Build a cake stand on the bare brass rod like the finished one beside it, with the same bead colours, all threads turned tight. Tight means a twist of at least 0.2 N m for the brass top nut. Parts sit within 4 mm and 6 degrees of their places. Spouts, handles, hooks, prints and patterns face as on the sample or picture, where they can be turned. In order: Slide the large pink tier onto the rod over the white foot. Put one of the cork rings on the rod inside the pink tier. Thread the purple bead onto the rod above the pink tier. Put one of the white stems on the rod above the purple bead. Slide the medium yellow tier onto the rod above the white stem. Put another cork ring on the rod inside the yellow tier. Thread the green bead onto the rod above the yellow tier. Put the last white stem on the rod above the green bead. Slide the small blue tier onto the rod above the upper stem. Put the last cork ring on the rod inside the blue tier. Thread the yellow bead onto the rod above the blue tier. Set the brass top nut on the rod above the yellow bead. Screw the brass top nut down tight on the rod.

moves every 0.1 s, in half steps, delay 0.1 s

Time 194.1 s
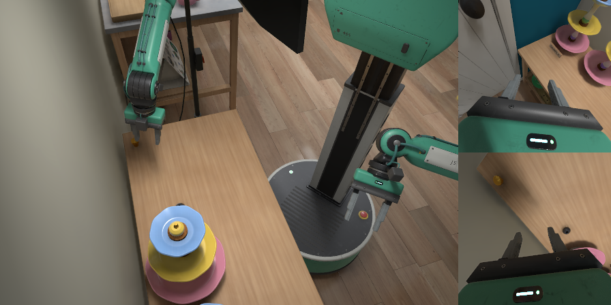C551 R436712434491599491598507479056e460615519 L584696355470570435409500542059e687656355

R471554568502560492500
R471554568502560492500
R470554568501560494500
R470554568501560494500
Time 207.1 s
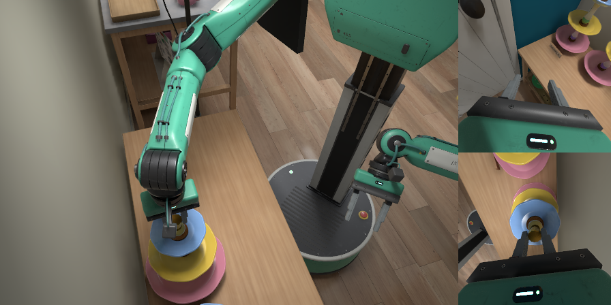C551 R472680347501600501404501471027e481628439 L584696355470570435409500542059e687656355

hold
R499500502498500504512
R499498502499500502500
R499498502500498500500
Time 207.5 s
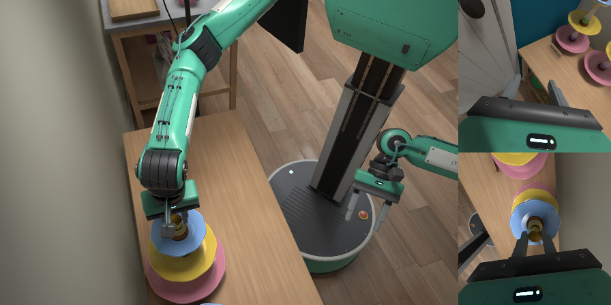C551 R472680347501600501404501471039e481628439 L584696355470570435409500542059e687656355

R501496503
R501496503500500500500
hold
hold
hold
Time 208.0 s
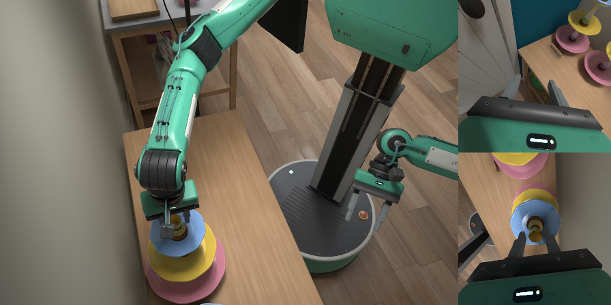C551 R472680346501600501404502471039e482628439 L584696355470570435409500542059e687656355

hold
R501498503500496500500
R501498503500488500500
R501498503500462500500
R500498504499436497500e495486497
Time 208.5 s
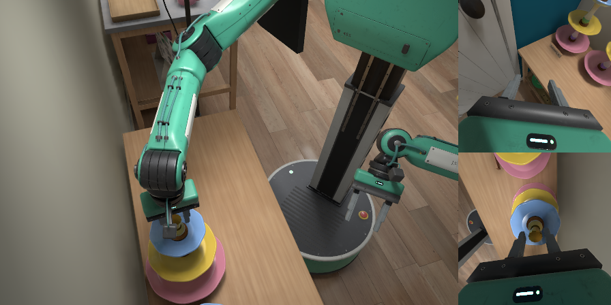C551 R472680346501600501409501458039e481627439 L584696355470570435409500542059e687656355

R500498504499414497500
R498498504499400497500
R501500503501394498500
R501500503501394498500e497482494
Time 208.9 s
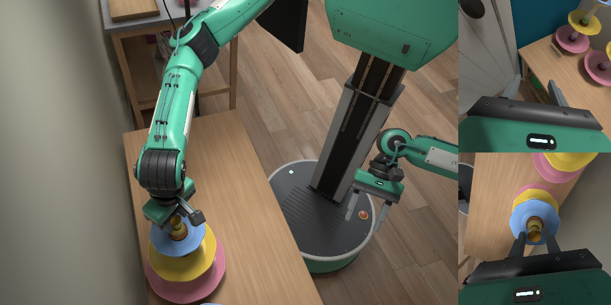C551 R472680347502600501460501408039e480625439 L584696355470570435409500542059e687656355

R501500503499394497500
R498498504499394497500
R500498504501394498500
R500498504501394498500e497484496
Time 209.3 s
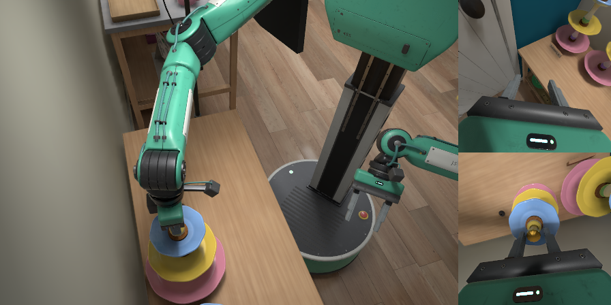C551 R472681347501600501538500408039e478622440 L584696355470570435409500542059e687656355

R500500504499392497500
R500498504499394497500
R500498504501394498500
R501498503501392498500e500486491
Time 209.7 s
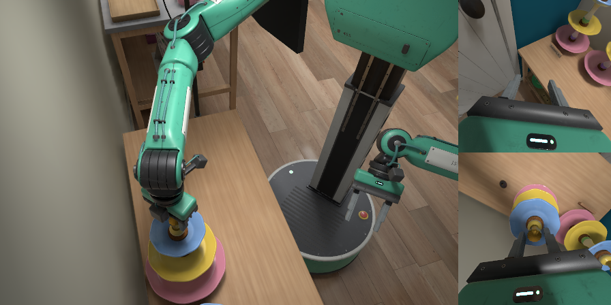C551 R472681347501600501589499455039e477620440 L584696355470570435409500542059e687656355

R501500503499392497500
R499498502499394497500
R500498504501394498500
R501498503501394498500e502486492
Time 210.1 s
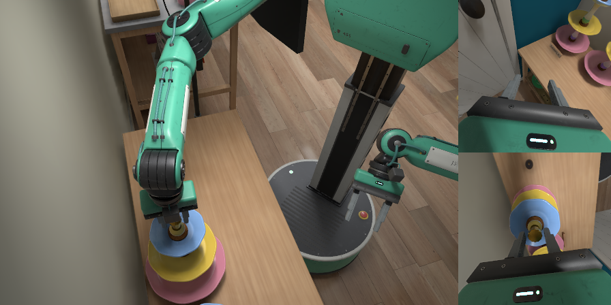C551 R472681347502600501594498534039e476618440 L584696355470570435409500542059e687656355

R501500503501392498500
R501498503499394497500
R501498503499394497500
R498498504499394497500e501490494
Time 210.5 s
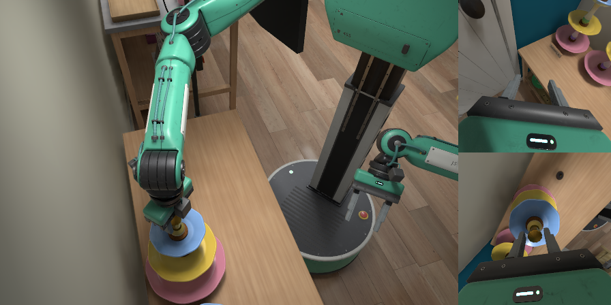C551 R472681347502600501541499591039e476616440 L584696355470570435409500542059e687656355

R500498504501392498500
R501496503500392500500
R504498502499394497500
R501498503499396497461e501492494
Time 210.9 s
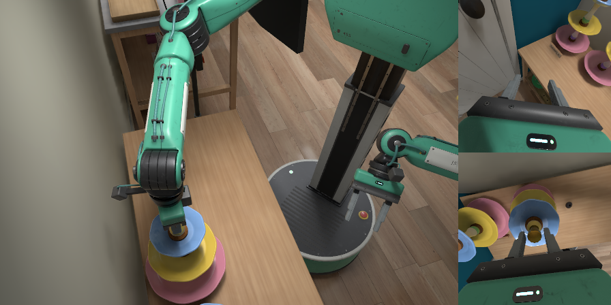C551 R472681347501600501452500588039e475614440 L584696355470570435409500542059e687656355

R498498504499406497500
R500498504501424498500
R500498504500456500500
hold
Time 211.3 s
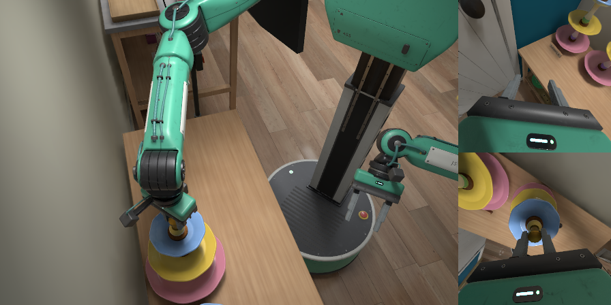C551 R472681347501600501413500550027e475613439 L584696355470570435409500542059e687656355

hold
hold
hold
hold
R501498503500532500500
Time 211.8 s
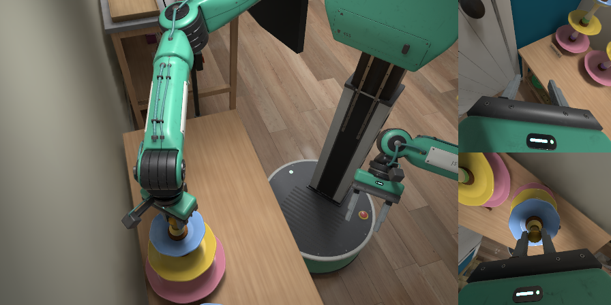C551 R472681347501600501413501549027e475613440 L584696355470570435409500542059e687656355

R501498503500566500500
R500498504499588502500e504502497
R500498504499600502500
R499498502499606502500
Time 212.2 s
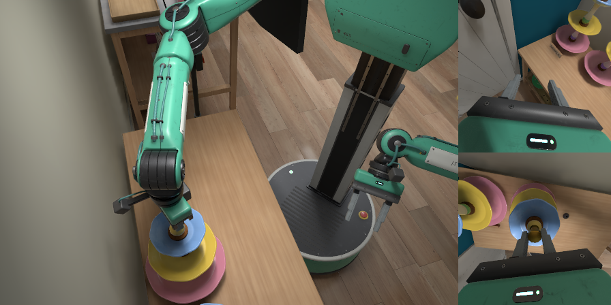C551 R472681347502600501458500591027e475614440 L584696355470570435409500542059e687656355

R501498503500608504500
R501498503500608504500e505504494
R501498503500608504500
R501498503501608503500
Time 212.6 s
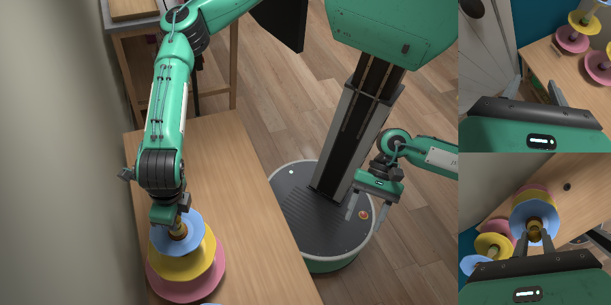C551 R472681347502600501537499593027e475615440 L584696355470570435409500542059e687656355

R502498501501608503500
R502498501500608504500e507506495
R502498501500608504500
R500498500500608504500
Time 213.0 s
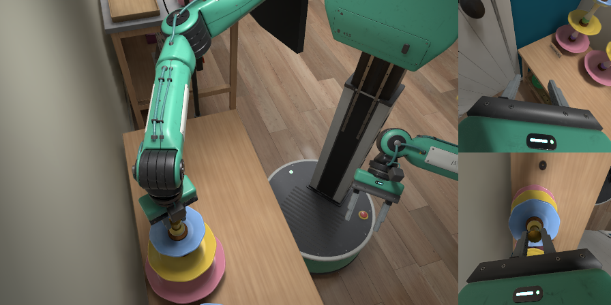C551 R472681347502600501593497536027e476617440 L584696355470570435409500542059e687656355

R502498501500608504500e507506495
R502498501500608504500
R501498503502608505500
R501498503501608507500
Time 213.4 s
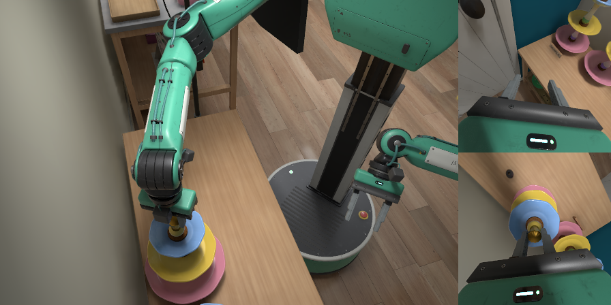C551 R472681347504600500590497456027e477620440 L584696355470570435409500542059e687656355

R501498503501608507500e506506492
R498498504503608506500
R500498504503608506500
R500498504504608505500
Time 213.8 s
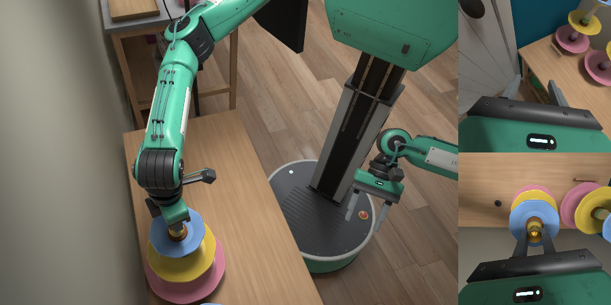C551 R472681347503600499539497408027e477622441 L584696355470570435409500542059e687656355

R502498505504608505500e512506486
R502498505507608504500
R502498505506608501500
R502498505504608500500
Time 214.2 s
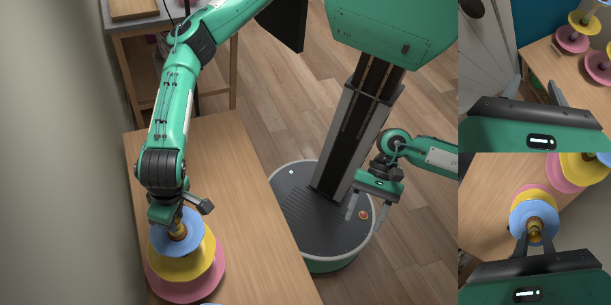C551 R472681347501600498459499409027e478624441 L584696355470570435409500542059e687656355

R502498505504606500500e515506485
R503498504504594500500
R503498504503576499512
R504498505503542499500
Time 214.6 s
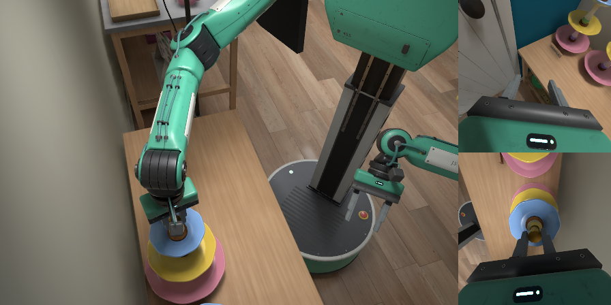C551 R472681347500600500408500460027e480627440 L584696355470570435409500542059e687656355

R503498504503504499500
R501496503501464498500
R501498503501434498500e496484495
R498498504501412498500
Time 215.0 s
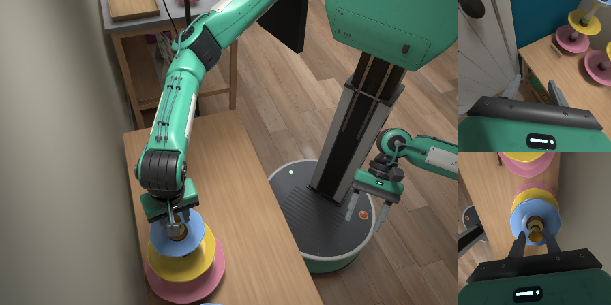C551 R472681347501600501411501454039e481628440 L584696355470570435409500542059e687656355

R498498504499398497500
R501498503499392497500
R501498503501392498500e497482494
R501496503501392498500
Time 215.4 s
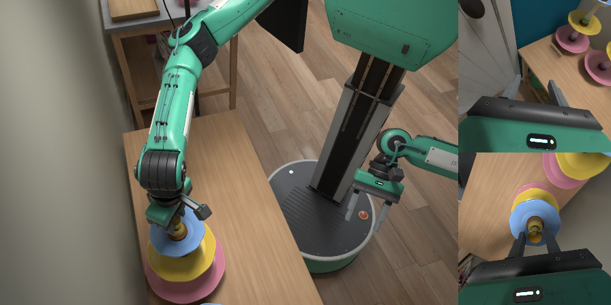C551 R472682347501600501478501402039e479624440 L584696355470570435409500542059e687656355

R500498504501392498500
R500498504499392497500
R501498503500390496500e498484495
R501498503501390498500
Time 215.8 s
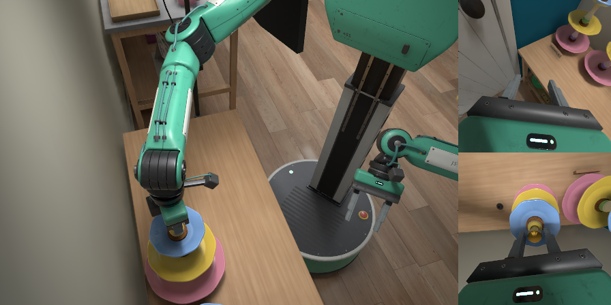C551 R472681347501600500548500412039e478622440 L584696355470570435409500542059e687656355

R501496503501392498500
R501498503501392498500
R501498503499392497500e498486495
R501498503499390497500
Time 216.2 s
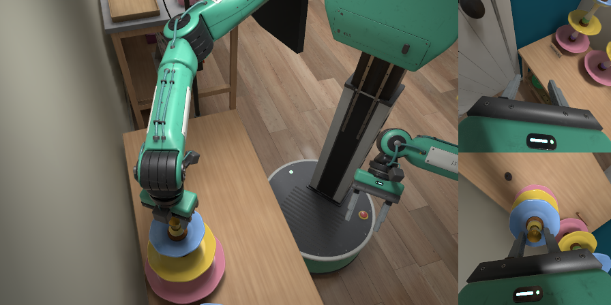C551 R472682347501600501597499476039e477619440 L584696355470570435409500542059e687656355

R500496504501390498500
R501498503501392498500
R501498503501392498500
R501498503499392497500e500490496
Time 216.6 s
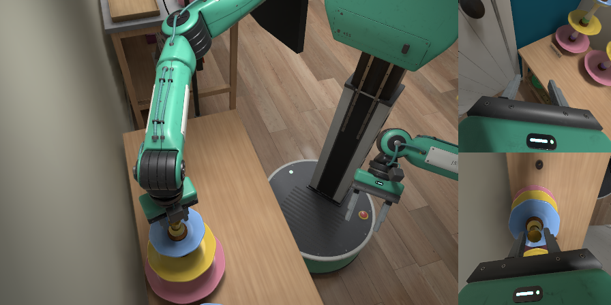C551 R472681347501600501578498563039e476617440 L584696355470570435409500542059e687656355

R501498503499390497500
R500498504501390498500
R501498503501392498500e502488492
R499496502499392497500
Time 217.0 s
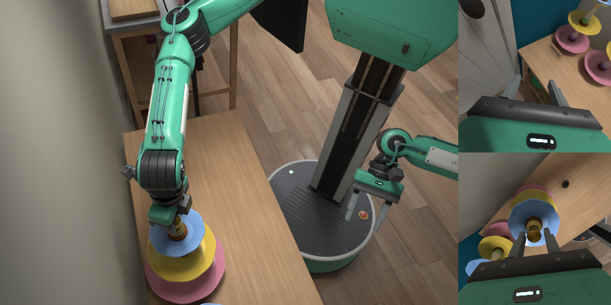C551 R472682347502600501516499599039e476615440 L584696355470570435409500542059e687656355

R499496502499392497500
R501498503499392497500
R501498503501392498461e505492496
R500498504500404500500
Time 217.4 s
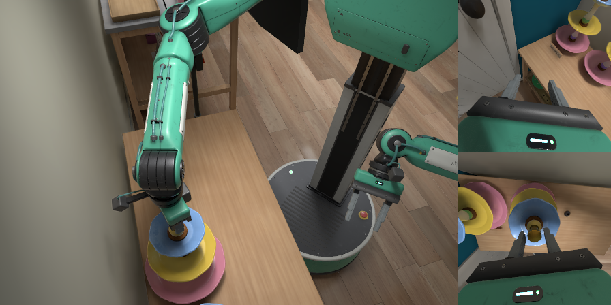C551 R472681347502600501439500579039e475614440 L584696355470570435409500542059e687656355

R501498503498424499500
R501498503499456497500
hold
R500498504498498499500
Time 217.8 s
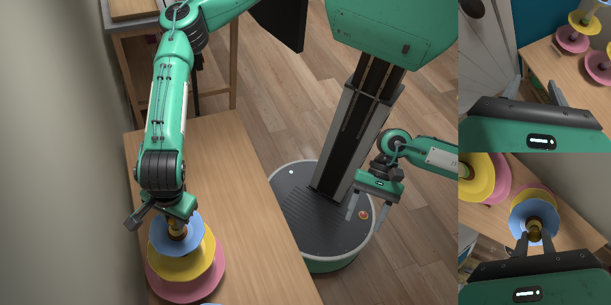C551 R472681347501600501410500543027e475613439 L584696355470570435409500542059e687656355

hold
hold
hold
R501498503498532499500
R501498503500566500500e506502492
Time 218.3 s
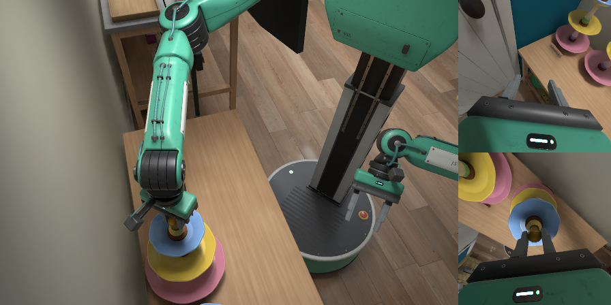C551 R472681347501600501409500542027e475613439 L584696355470570435409500542059e687656355

R501498503499590502500
R500498504499604502500
R500498504499608502500e505506496
R501498503498608504500
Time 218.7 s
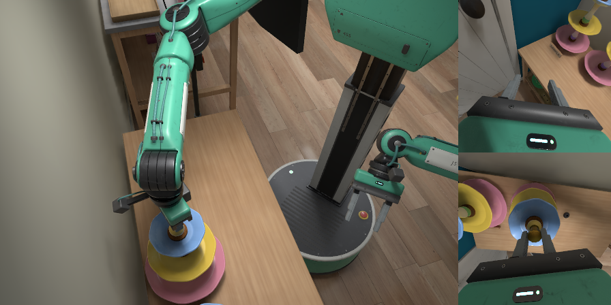C551 R472681347502600501462500592027e475614440 L584696355470570435409500542059e687656355

R501498503500610504500
R501498503500610504500
R501498503500610504500e506504497
R501498503501608503500
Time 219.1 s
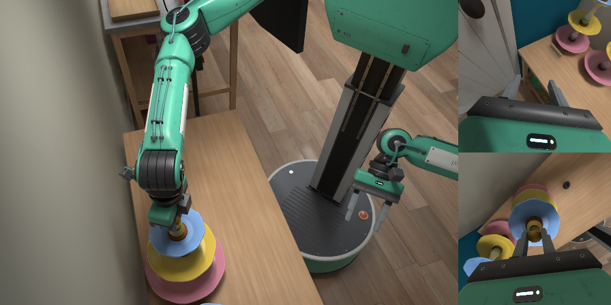C551 R472682347502600501532499595027e476616440 L584696355470570435409500542059e687656355

R501498503499608502500
R501498503498610504500
R501498503500610504500e506506492
R501498503500610504500
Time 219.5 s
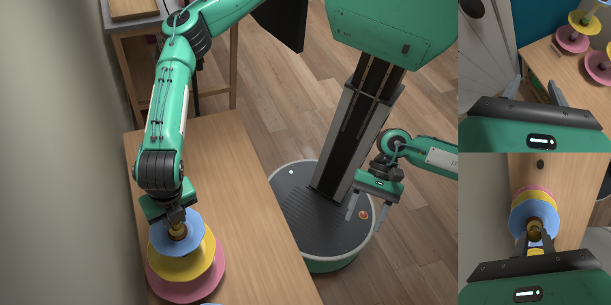C551 R472682347503600501595497530027e476618440 L584696355470570435409500542059e687656355

R501498503499610506500
R501498503501608507500
R501498503501610507500e508508493
R501498503503610506500
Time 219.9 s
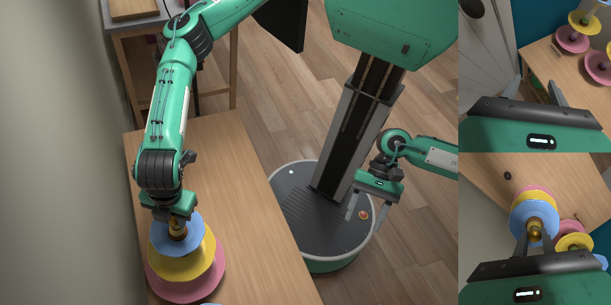C551 R472682347504600500591497460027e477620440 L584696355470570435409500542059e687656355

R500498504503610506500
R500498504503610506500e509504487
R500498504504608505500
R502498505504608505500
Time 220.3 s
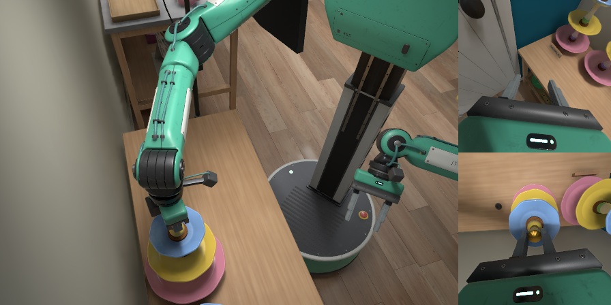C551 R472682347502600499531498405027e477622441 L584696355470570435409500542059e687656355

R503498504505610503500
R503498504504610502500e515508485
R503498504504610502500
R503498504503606499500
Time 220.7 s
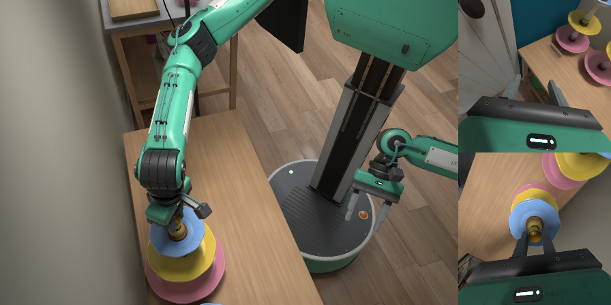C551 R472682347501600499442500418027e479626441 L584696355470570435409500542059e687656355

R503498504503594499500e513506489
R504498502502578501512
R503498504502542501500
R503498504501504498500
